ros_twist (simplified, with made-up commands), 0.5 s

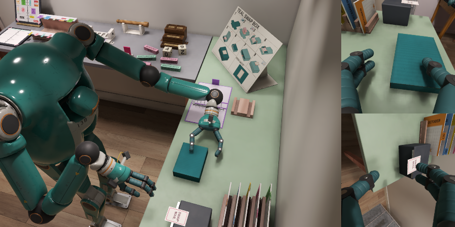R 456 -218 129, 67 2 -74, 74 1 67, 65, tips 0 -43 145, 12 39 147, -12 39 147. L 605 55 56, 3 -91 -41, -100 -5 3, 86, tips 0 52 146, 12 -50 147, -12 -51 147. Base. Camera 719 -611 989, -24 64 -73, 95 30 -5

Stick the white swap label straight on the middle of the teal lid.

right_twist: {linear: {x: -0.011, y: -0.049, z: 0.000}, angular: {x: -0.03, y: 0.04, z: -0.03}}
right_gripper: {position: 0.047}
right_thumb: {thumb_x: 0.000, thumb_y: 0.014, thumb_z: 0.000}
right_index: {index_x: 0.000, index_y: -0.011, index_z: 0.000}
right_middle: {middle_x: 0.000, middle_y: -0.014, middle_z: 0.000}
left_twist: {linear: {x: 0.009, y: 0.013, z: 0.000}, angular: {x: 0.00, y: 0.00, z: 0.02}}
left_gripper: {position: 0.086}
left_thumb: {thumb_x: 0.000, thumb_y: 0.000, thumb_z: 0.000}
left_index: {index_x: 0.000, index_y: 0.000, index_z: 0.000}
left_middle: {middle_x: 0.000, middle_y: 0.000, middle_z: 0.000}
cmd_vel: {linear: {x: 0.000, y: 0.000}, angular: {z: 0.000}}
